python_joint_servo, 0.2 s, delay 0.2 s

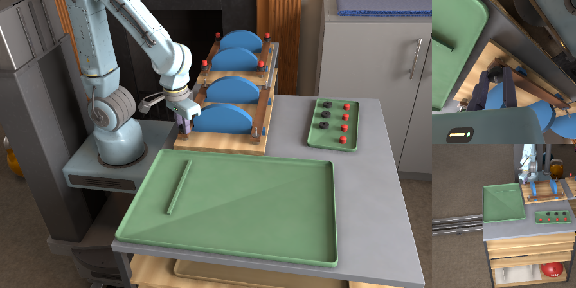R joints 12 -5 -6 140 -14 51 -82, 306 -82 60, 0 0 -100, -78 63 0, 25. Torso joints 239. Base. Camera 638 -971 654, -21 79 -58, 98 21 -6
arm.servo_j([0.202, -0.081, -0.113, 2.451, -0.251, 0.895, -1.432])
arm.gripper.move(0.025)
torso.move(0.239)
base.move(0.000, 0.000, 0.000)

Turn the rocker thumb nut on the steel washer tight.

arm.servo_j([0.238, -0.063, -0.054, 2.434, -0.238, 0.890, -0.634])
arm.gripper.move(0.000)
